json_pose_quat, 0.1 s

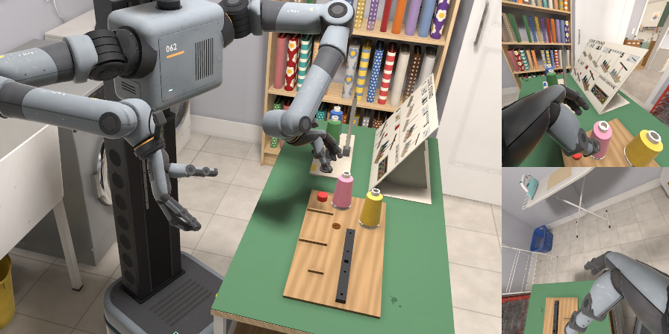R 457 -287 292, 63 62 -45, 26 -72 -64, 96, tips 17 -13 122, 29 106 123, 6 107 125, -18 107 121. L 463 233 151, 61 19 -77, 29 -96 0, 59, tips 17 -9 124, 27 -84 125, 6 -85 125, -13 -40 66. Base. Camera 1055 -881 916, -53 66 -54, 76 65 4
{"right": {"position": [0.457, -0.287, 0.292], "rotation": [0.371, -0.853, 0.010, -0.368], "gripper": 0.096, "thumb": [0.017, -0.013, 0.122], "index": [0.029, 0.106, 0.123], "middle": [0.006, 0.107, 0.125], "ring": [-0.018, 0.107, 0.121]}, "left": {"position": [0.463, 0.233, 0.151], "rotation": [0.052, -0.930, -0.139, -0.337], "gripper": 0.059, "thumb": [0.017, -0.009, 0.124], "index": [0.027, -0.084, 0.125], "middle": [0.006, -0.085, 0.125], "ring": [-0.013, -0.040, 0.066]}, "base": [0.000, 0.000, 0.000]}

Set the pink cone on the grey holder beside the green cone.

{"right": {"index": [0.029, 0.106, 0.124]}, "left": {"position": [0.473, 0.237, 0.138], "rotation": [0.051, -0.930, -0.135, -0.337], "index": [0.027, -0.085, 0.125]}}
